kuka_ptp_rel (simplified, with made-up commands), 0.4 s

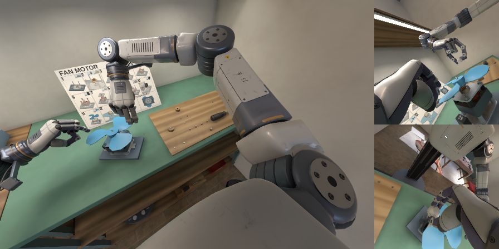R joints 109 21 -110 70 146 -98 -117, 520 -87 179, 2 8 -100, -94 34 1, 23, tips 15 25 124, 24 63 125, 6 64 125, -10 42 56, -22 42 51. L joints 47 42 -45 87 143 -49 -78, 581 79 153, 16 -81 -57, -11 56 -82, 0, tips 21 -44 81, 17 -51 123, 6 -44 75, -10 -40 66, -22 -39 60. Torso joints 600. Base. Camera 115 -47 512, 55 -40 -73, -59 -81 0

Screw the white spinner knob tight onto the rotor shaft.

R: PTP_REL {A1 -4.30, A2 -18.60, A3 0.47, A4 -23.68, A5 -3.53, A6 -12.07, A7 -10.07}
R: GRIP(8.7)
L: PTP_REL {A1 -0.27, A2 -0.20, A3 -0.13, A4 -0.14, A5 -0.06, A6 0.07, A7 -0.42}
